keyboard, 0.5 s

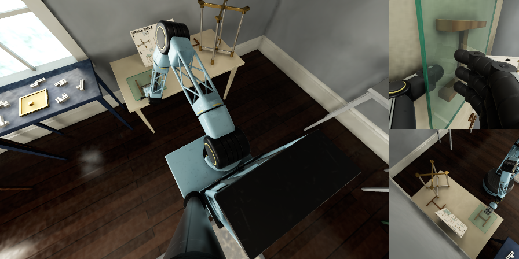R -401 912 791, -41 53 74, -25 -85 47, 18, tips 0 -30 176, 30 9 178, 0 12 178, -30 10 178. Base. Camera 1615, 0 91 41, 100 0 0

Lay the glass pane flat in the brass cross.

> x18 thumb 0 27 -10 index 0 -14 -7 middle 0 -12 -6 ring 0 -12 -6
